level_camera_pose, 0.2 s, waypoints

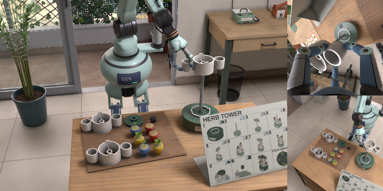R 190 785 1564, 45 87 -18, -51 41 75, 48, tips 0 -29 145, 28 18 146, -29 18 146. Base. Camera 1142, -1 52 85, 100 2 0
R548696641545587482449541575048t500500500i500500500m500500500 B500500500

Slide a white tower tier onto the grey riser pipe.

R548708640546587481452542577034t500517493i470488486m531485485
